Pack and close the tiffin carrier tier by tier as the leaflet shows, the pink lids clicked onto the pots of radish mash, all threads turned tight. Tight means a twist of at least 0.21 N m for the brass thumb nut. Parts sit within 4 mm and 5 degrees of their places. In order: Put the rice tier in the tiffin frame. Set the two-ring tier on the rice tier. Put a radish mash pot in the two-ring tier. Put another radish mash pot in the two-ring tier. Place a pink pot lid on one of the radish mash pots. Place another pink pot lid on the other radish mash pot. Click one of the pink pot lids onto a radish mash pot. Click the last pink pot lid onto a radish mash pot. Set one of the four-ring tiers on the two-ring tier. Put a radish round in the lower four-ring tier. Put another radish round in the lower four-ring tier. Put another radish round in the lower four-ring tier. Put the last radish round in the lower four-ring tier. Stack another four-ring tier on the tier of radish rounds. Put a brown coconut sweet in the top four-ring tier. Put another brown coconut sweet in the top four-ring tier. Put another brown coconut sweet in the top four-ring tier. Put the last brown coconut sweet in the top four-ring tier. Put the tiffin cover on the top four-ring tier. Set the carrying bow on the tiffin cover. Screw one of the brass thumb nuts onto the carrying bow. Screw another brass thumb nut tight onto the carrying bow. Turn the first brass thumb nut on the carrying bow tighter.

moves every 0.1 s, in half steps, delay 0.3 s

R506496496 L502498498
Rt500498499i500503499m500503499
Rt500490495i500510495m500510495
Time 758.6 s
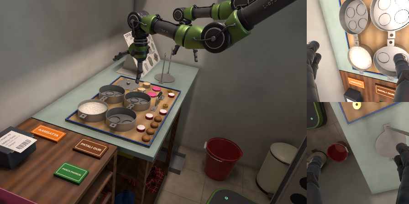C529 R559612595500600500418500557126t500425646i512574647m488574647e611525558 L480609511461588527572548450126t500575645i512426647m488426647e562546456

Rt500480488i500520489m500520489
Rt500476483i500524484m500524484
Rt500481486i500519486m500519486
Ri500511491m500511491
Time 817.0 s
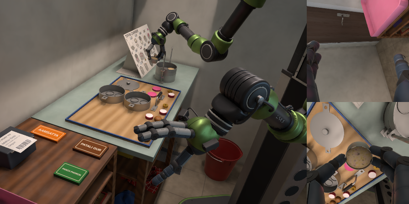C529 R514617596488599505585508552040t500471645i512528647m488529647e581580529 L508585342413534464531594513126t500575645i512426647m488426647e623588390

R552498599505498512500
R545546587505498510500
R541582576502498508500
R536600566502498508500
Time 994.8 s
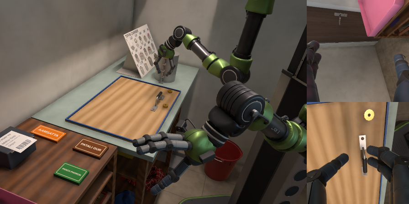C529 R527629560501600500595499469032t500475646i512524647m488524647e601596497 L508593342413534464531594513126t500575645i512426647m488426647e623596390

R494528438498494502500
R498516466
R499508484
hold
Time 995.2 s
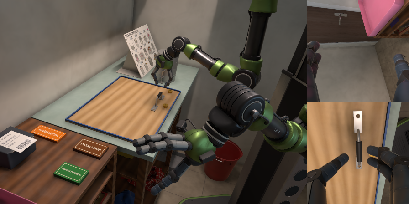C529 R525636544501600500597499474032t500475646i512524647m488524647e611595490 L508593342413534464531594513126t500575645i512426647m488426647e623596390

hold
hold
hold
hold
hold
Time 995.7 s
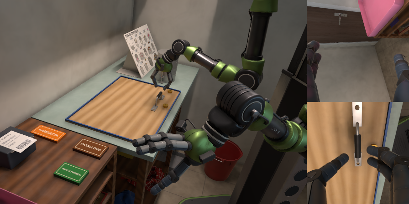C529 R525638539500600500597500475032t500475646i512524647m488524647e614594489 L508593342413534464531594513126t500575645i512426647m488426647e623596390

R502500502
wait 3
R502514502502498500500
R502532502
R504550500
R502558500
R502550500
R502538500
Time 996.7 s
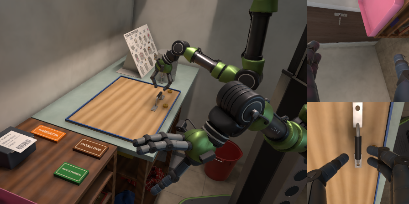C529 R525640540500600500597500476032t500475646i512524647m488524647e614594489 L508593342413534464531594513126t500575645i512426647m488426647e623596390

hold
hold
hold
Rt500506500i500496500m500495500
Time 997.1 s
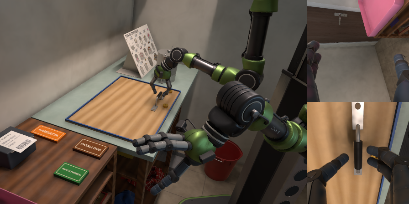C529 R525649540501600500597500476032t500475646i512524647m488524647e614594489 L508593342413534464531594513126t500575645i512426647m488426647e623596390

Ri500495500m500494500
R502500502t500506500i500495500m500494500
Rt500506500i500495500m500494500
Rt500506500i500495500m500494500
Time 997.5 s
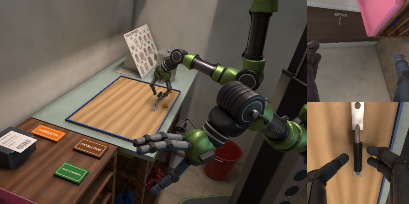C529 R525650540500600500597500476031t500475646i512524647m488524647e614594489 L508593342413534464531594513126t500575645i512426647m488426647e623596390

R502498500t500506499i500495500m500494499
Rt500502499i500495500m500494499
Rt500505498i500497499m500497499
Rt500513495i500492497m500491497
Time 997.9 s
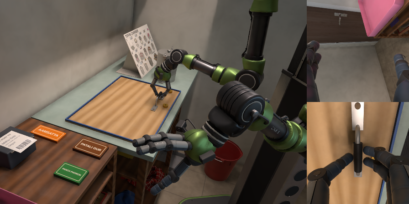C529 R525650540500600500597500476015t500484646i512517647m488515647e614594489 L508593342413534464531594513126t500575645i512426647m488426647e623596390

Rt500521490i500486494m500486494
Rt500522489i500484493m500484493
Ri500483493m500483493
Rm500482492
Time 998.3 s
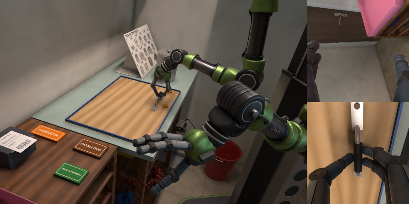C529 R525650540500600500597500476011t500486646i512515647m488513647e614594489 L508593342413534464531594513126t500575645i512426647m488426647e623596390

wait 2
R502482502
R502462508
R504438526
R505420546
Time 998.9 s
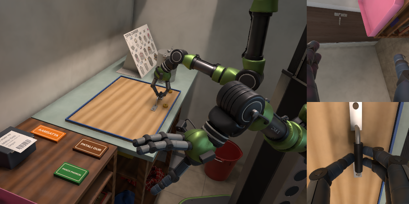C529 R525650540500600500597500476010t500487645i512515647m488513647e614594489 L508593342413534464531594513126t500575645i512426647m488426647e623596390

R508408568
R509402582
R509400592
R512400593
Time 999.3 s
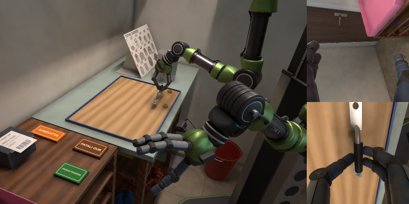C529 R525640545500600500597500476010t500487645i512515647m488513647e612594489 L508593342413534464531594513126t500575645i512426647m488426647e623596390

R512400593
R512400593
R512400593t500519491i500483492
R512402595
